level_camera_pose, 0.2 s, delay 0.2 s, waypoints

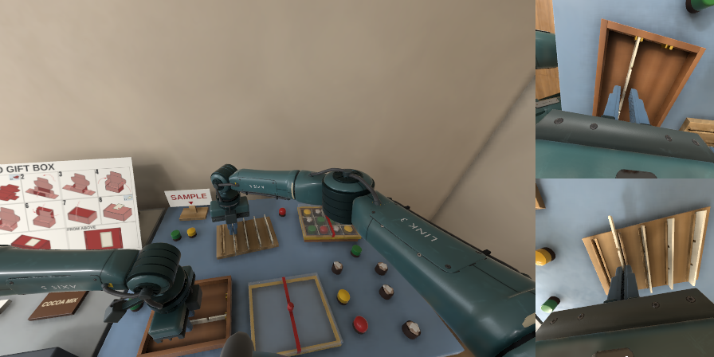R -115 473 402, -1 100 0, 97 1 24, 2. L -179 483 159, -1 100 0, -15 0 99, 16. Base. Camera 519, 0 55 83, 100 0 0
R471618351499600500597501524002 L455621290499600500485500599016 B500500500

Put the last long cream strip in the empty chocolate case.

R473614344500600500600500504000 L450606293499600500504500600020 B499500500
